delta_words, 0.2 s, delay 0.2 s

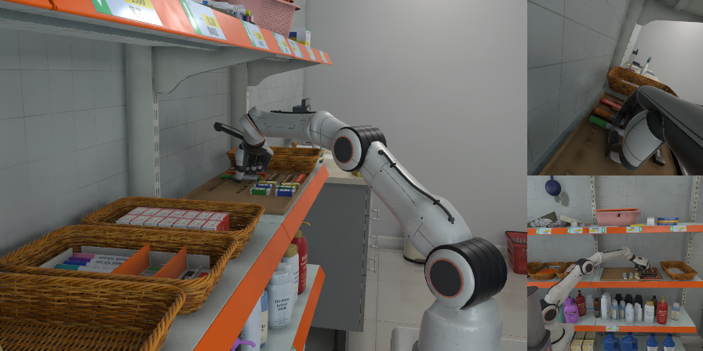R -76 350 1717, -25 93 26, 21 -21 96, 3, tips 24 49 155, 25 84 157, 9 62 105, -14 57 94, -30 56 85. Base. Camera 357, 0 19 98, 100 -1 0

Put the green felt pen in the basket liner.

R right 0 close 3t500504500i501495500m500500500r500501501l501500500
